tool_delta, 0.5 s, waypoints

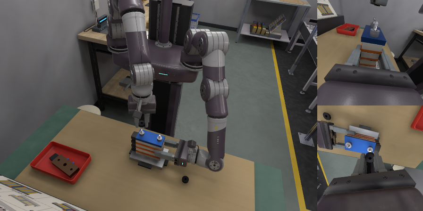R -31 576 541, 0 100 1, -100 0 -8, 25. L 46 691 515, -94 11 32, 32 1 95, 52. Base. Camera 784, 4 66 75, 100 -6 0

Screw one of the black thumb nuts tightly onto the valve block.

R500501521500500500490 L500500500500501500490
